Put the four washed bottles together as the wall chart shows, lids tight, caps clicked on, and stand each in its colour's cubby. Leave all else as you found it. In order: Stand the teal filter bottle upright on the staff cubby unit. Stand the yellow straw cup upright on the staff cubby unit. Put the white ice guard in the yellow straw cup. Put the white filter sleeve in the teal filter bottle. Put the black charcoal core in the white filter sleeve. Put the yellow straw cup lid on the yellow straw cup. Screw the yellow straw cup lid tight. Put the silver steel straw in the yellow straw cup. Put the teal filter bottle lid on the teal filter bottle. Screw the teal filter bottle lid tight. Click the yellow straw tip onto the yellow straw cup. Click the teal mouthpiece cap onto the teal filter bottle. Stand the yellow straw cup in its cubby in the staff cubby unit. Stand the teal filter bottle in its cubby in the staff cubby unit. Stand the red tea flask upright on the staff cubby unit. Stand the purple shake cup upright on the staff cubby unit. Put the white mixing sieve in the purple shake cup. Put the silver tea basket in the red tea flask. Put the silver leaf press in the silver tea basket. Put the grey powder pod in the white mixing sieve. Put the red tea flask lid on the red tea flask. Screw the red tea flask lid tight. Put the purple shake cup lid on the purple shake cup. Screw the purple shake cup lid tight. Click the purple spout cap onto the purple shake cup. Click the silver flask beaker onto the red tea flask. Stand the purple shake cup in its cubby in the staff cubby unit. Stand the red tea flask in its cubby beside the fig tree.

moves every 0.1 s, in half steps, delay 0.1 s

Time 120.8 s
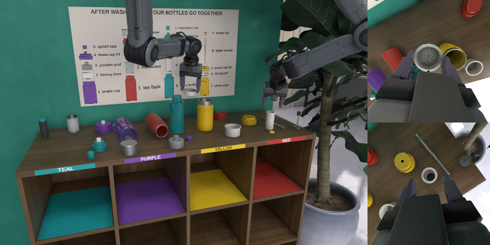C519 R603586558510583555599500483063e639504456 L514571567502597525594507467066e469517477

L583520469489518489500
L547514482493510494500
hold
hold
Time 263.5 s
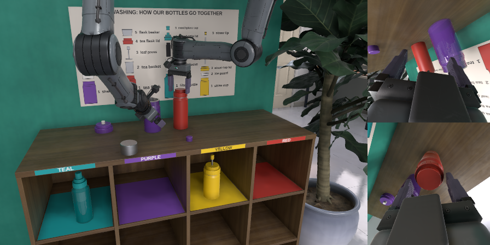C519 R493570565496599515586511450077e560521502 L462594533518563576437448558094e445515413

R454502462533544530500 L381526517464504546500e457516542
R455510469527536530500e477510388 L388526529460506539500
R458516472521528529500e481500389 L389526540456508531500
R461518475520524533500e490494393 L397520550452508522500
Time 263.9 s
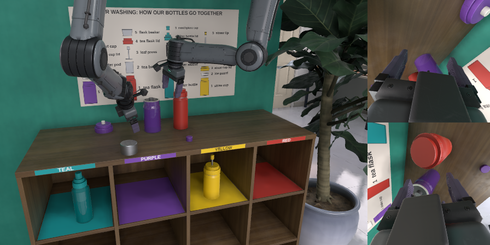C519 R483570556484590540561541432093e557523481 L436600537497584554458450575094e435519426

R460524472518526538500e501488399 L405510557451508513500
R464526467514526546500e513486408 L411500558451508505500
R469526469513522551500 L417490560454506495500
R478524469507522558500 L429482555459506491500
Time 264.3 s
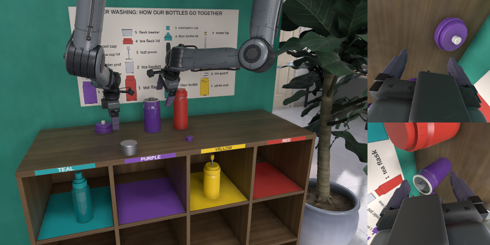C519 R475575550467577555530564429094e559520461 L414601550492597521466477591094e430521457

R488522470501520565500 L442478546468504489500
R497520472495520569500e543488464 L460482530478502490500
R506518479489518576500 L486492513
R511520491482518580500 L498498501
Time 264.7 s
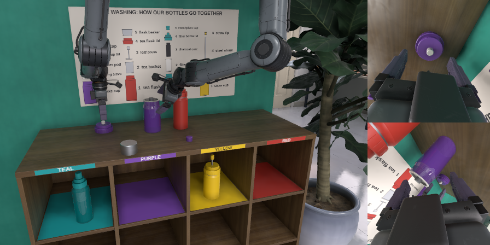C519 R472580544441551563478564427094e567518453 L403597558501600500468500595094e427516477

R510524501476516580500
R504528514473512575500
R498532522472510569500
R491534525473508559500
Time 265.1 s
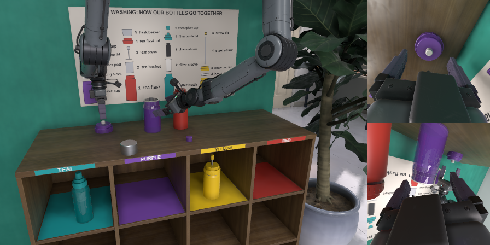C519 R474585545427528562445530422094e565520459 L403597558500600500468500595094e427516477

R487530523476506547500
R491522518485504531500
hold
R499502502498500501500
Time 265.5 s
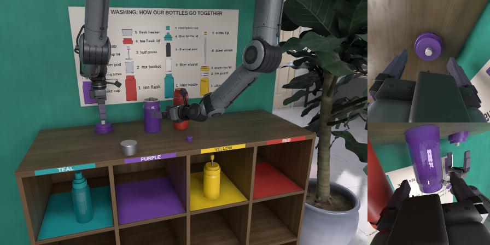C519 R472590550423513562437500422094e560522469 L403597558500600501468500595094e427516477

hold
hold
L499518502
L499536502500502500500
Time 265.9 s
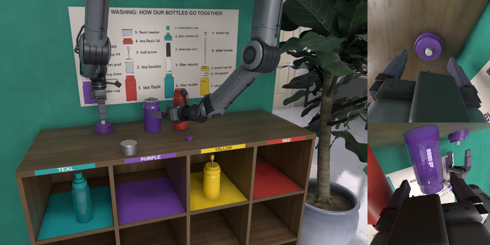C519 R472590550423514562437499422094e560522469 L403598558500600501468500595094e427516477

L498540499
R497502503 L498536499
R479506517501500498500 L500534500
R459508534 L501534502
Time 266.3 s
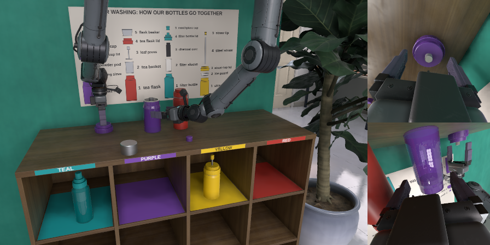C519 R471591550423514562437500422094e558522471 L403607558500600500469500595094e425514481

R454506539 L499532502
R462506533 L500530500
R473506522 L502524499
R483504516500500500460 L500516500499500502460
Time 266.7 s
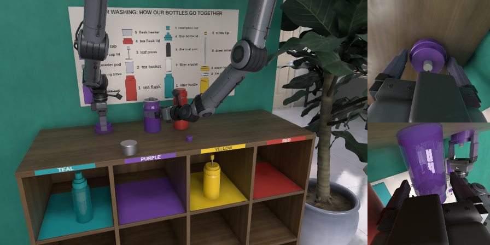C519 R462592558423514562437500422094e551522481 L403614558500600500469500595094e425512485

R492502506500500500460 L500506500499500502460
R498500501501500498460 L500502500500500500460
hold
R500500500500500500460 L501502498500500500490
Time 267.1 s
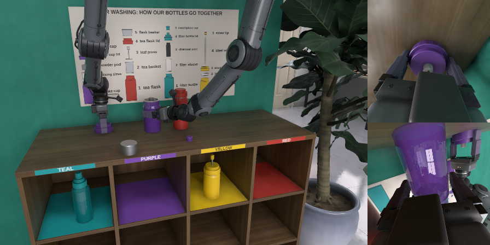C519 R460593559423515562437501422080e550522482 L403615558500600500469500595083e425512486

R500500500500500500490 L501502498500500500490
R500500500500500500490 L502496501500500500490
R500500500500502500490 L508466502499498504500
L516432509501494511500
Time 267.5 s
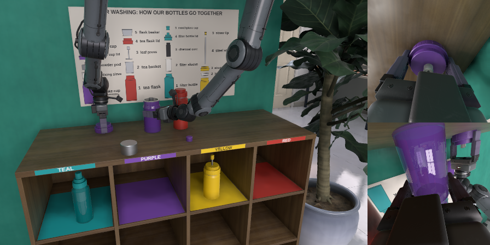C519 R460593559423515562437501422080e550522482 L403614558499600500469500595083e425513483

L530416512501490517500
L550412516502486521500
R502500501 L564410516504482522500
L574410510505478520500
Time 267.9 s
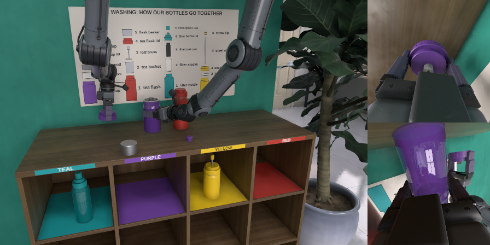C519 R460593559424515563436501423080e549522482 L412595561486599501461493592083e430518473

L580414504506476514500
L587418501506474508500
L592424497506470502500
L599432496505466495500
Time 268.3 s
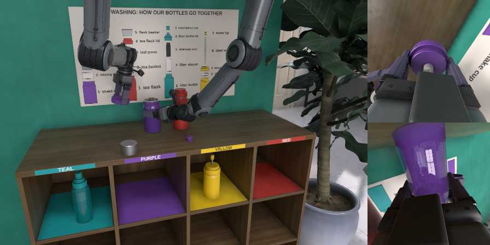C519 R460593559424515563436501423080e550522482 L430576562476597502445485582083e432519471

L611456489505456483500
L616480487505450474500
L604514483504452472500
L581534483501460473500
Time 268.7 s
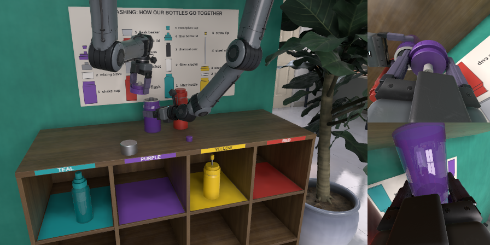C519 R460593559424515563436501423080e550522482 L454569560490600501419491558083e444521470

L545528488500478484500
hold
L500500500500498500500
hold
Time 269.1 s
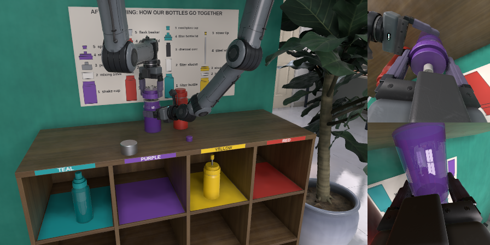C519 R460593559424515563436501423080e550522482 L462573558500600500411500546083e449522468

hold
L498506501
L497512503
L499516502
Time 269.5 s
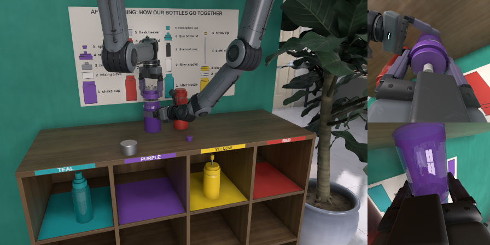C519 R460593559424515563436501423080e550522482 L462574558500600500411500545083e450521468

L500520500
L498522499
L500520500
L500516500
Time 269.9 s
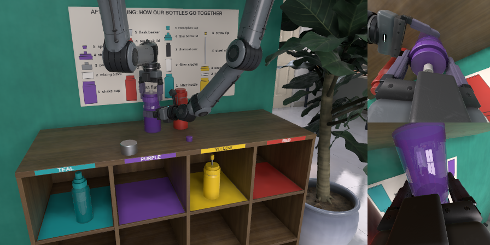C519 R460593559424515563436501423080e550522482 L462579558500600500411500545083e450521468

L500510500
L500504500
hold
hold
L500504500500524500500
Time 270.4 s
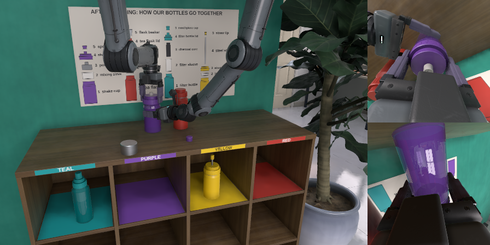C519 R460593559424515563436500423080e550522482 L462580558500600500411500545083e450521469

L500504500500552500500
L500504500500580500500
L500504500500602500500
L500504500500610500500
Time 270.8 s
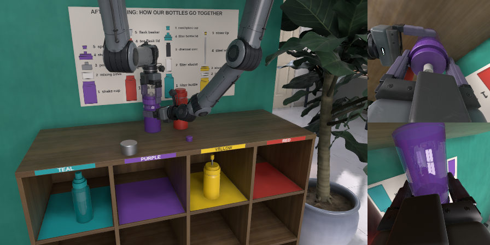C519 R460593559424515563436500423080e550522482 L462580558500600500441500581083e450521468

L500504500500610500500
L500504500500612500500
L500504500500614500500
L500504500500612500500e495496519
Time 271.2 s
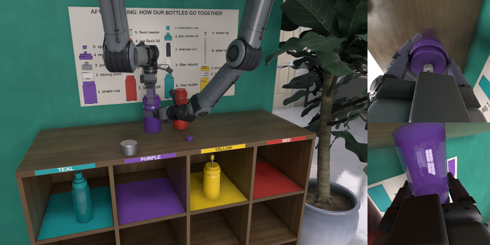C519 R460593559424515563436500423080e550522482 L462580558500600500521500598083e450521469

L500504500500612500500
L500504500500612500500
L500506500500612500500
L500506500500614500500
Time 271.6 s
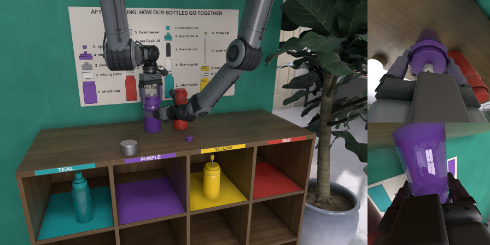C519 R460593560424515563436501423080e550522482 L462581558500600500588500548083e449520474

L500506500500614500500
L500506500502612501500
L501506498502612501500e481492522
L501506498500612500500e492498508
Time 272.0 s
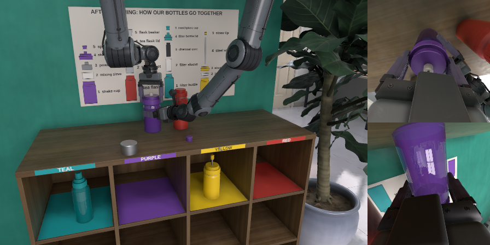C519 R460593560424515563436500423080e550522481 L462581558500600500594500465083e447518479

L500506500500612500500e494498500
L498506499500612500500e491498502
L498506499500612500500e493500502
L501506498502612501500e492500500
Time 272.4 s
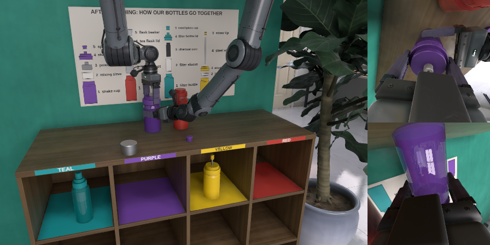C519 R460593560424515563436500423080e549522482 L462581558501600500536499407083e447518480

L501506498502610501500e494500498
L498504499500590500500e494500500
L500506500500564500511e494500498
L498504499500534500500
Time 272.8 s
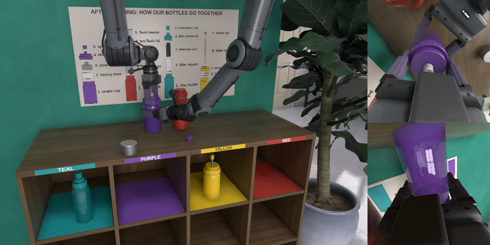C519 R460593560424515563436500423080e549522482 L462581558500600500464500407083e447518480

hold
hold
L500502500
hold
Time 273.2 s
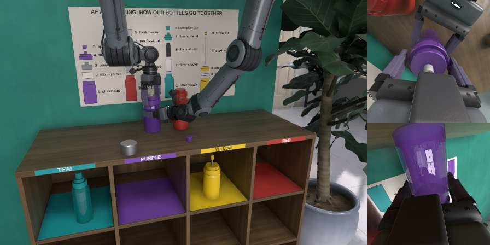C519 R460593559424515563436501423080e550522481 L462582558500600499456500410094e447518480

L500500500500496500500
L500500500500478500500
L500500500500452500500
L500500500500422500500
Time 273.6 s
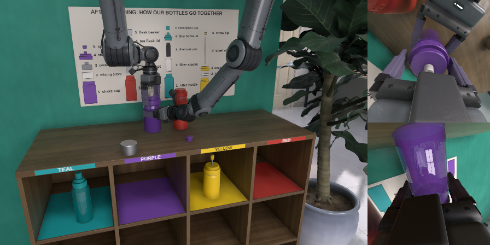C519 R460593559424515563436501423080e550522482 L462582558500600499467500405094e447519478

L500500500500400500500
L500500500502392501500
L500500500501390502500
L500500500500390500500
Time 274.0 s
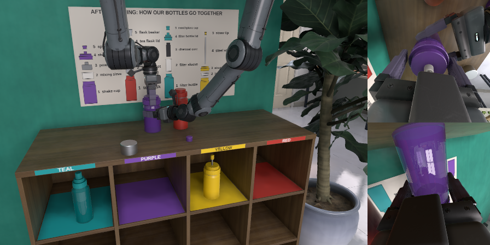C519 R460593559424515563436501423080e550522482 L462582558501600500542500409094e449521472

L502500501500390500500
L500500500500390500500
L500500500500390500500
L500500500500390500500
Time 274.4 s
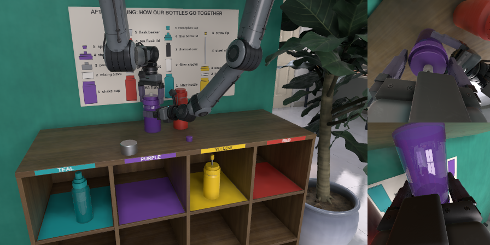C519 R460593559424515563436501423080e550522482 L462581558501600500596499472094e450521469

L500500500501398502500
L500500500501438502500
L500500500500480500500
hold
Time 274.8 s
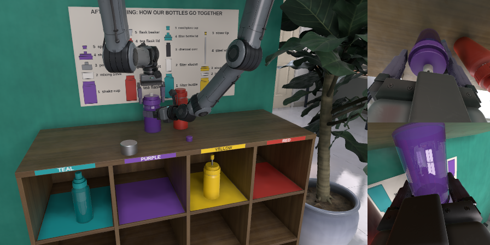C519 R460593559424515563436501423080e550522482 L462581558500600501595500532094e450522468

hold
L499500502500454500500
L499500502500406500500
L500500500500392500500
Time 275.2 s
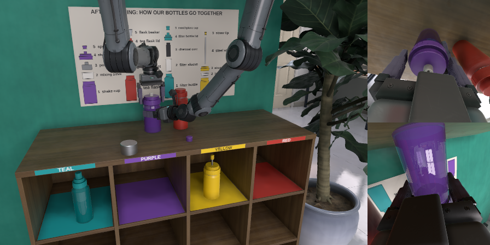C519 R460593559424515563436501423080e550522482 L462581558500600500584500554094e451522468

L501500498500390500500
L500500500499390502500
L500500500499390502500
L500500500500390500500
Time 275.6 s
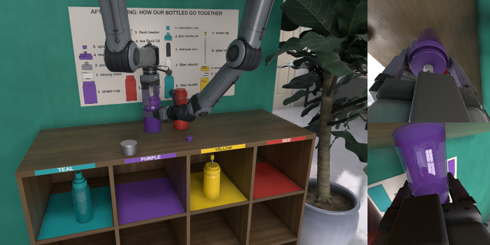C519 R460593559424515563436501423080e550522482 L462581558499600500514500599094e451521470

L500502500500390500500
L500500500499390502500
L500500500499394502500
L500500500500414500500
